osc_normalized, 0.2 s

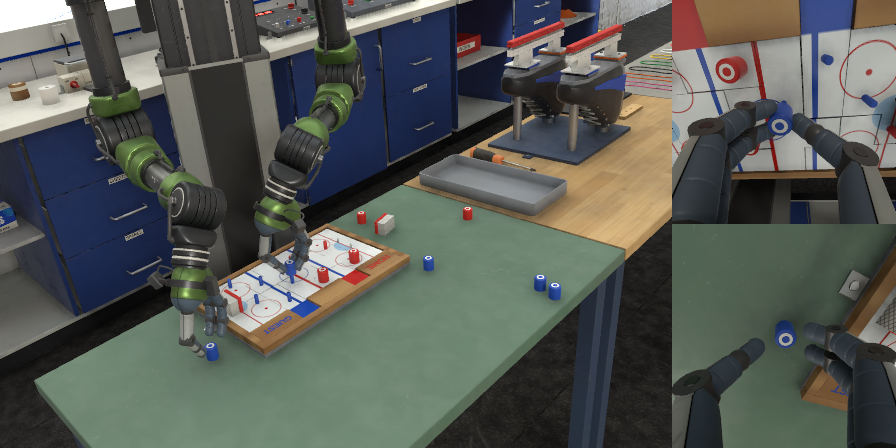R 460 -148 43, -5 3 -100, -82 56 6, 35, tips 0 -26 145, 12 26 147, -12 26 147. L 311 34 63, -3 5 -100, 27 -96 -6, 10, tips 0 14 145, 12 -14 146, -12 -13 146. Base. Camera 1386 -126 693, -86 21 -46, 29 95 -10

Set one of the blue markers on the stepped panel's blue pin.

[0.002, 0.000, -0.031, 0.013, 0.017, 0.001, 0.44, 0.000, 0.000, 0.000, 0.000, 0.000, 0.000, 0.000, 0.000, 0.000, -0.001, 0.000, -0.022, 0.000, 0.000, 0.000, 1.00, 0.000, 0.000, 0.000, 0.000, 0.000, 0.000, 0.000, 0.000, 0.000, 0.000, 0.000, 0.000]
